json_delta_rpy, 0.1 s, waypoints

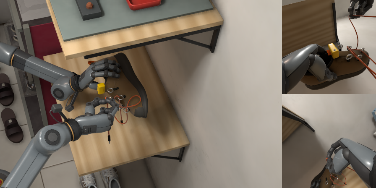R 583 -232 407, 60 78 -19, 79 -61 -3, 0, tips 17 39 107, 24 49 108, 6 45 64, -14 43 56. L 671 -50 246, 90 -43 -3, -5 -2 -100, 58, tips 18 -9 124, 27 -81 125, 6 -86 125, -16 -88 121. Camera 323 -1005 1558, 25 53 -81, 93 -36 5

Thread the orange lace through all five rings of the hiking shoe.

{"right": {"position": {"x": -8.5, "y": 53.1, "z": 40.8}, "rotation": {"roll": 1.8, "pitch": -2.0, "yaw": 1.6}, "thumb": {"thumb_x": 1.3, "thumb_y": 7.0, "thumb_z": -3.7}, "index": {"index_x": -0.8, "index_y": -6.9, "index_z": -4.6}, "middle": {"middle_x": 0.0, "middle_y": 0.1, "middle_z": 0.0}, "ring": {"ring_x": 0.2, "ring_y": -0.4, "ring_z": 0.2}}, "left": {"position": {"x": -7.2, "y": -2.0, "z": -10.8}, "rotation": {"roll": 1.1, "pitch": -0.3, "yaw": 0.0}, "grip": 0.45, "thumb": {"thumb_x": 5.8, "thumb_y": -51.0, "thumb_z": -16.0}, "index": {"index_x": 0.0, "index_y": 27.8, "index_z": -5.9}, "middle": {"middle_x": 0.0, "middle_y": 15.0, "middle_z": -2.5}, "ring": {"ring_x": -6.0, "ring_y": 6.8, "ring_z": -0.1}}}
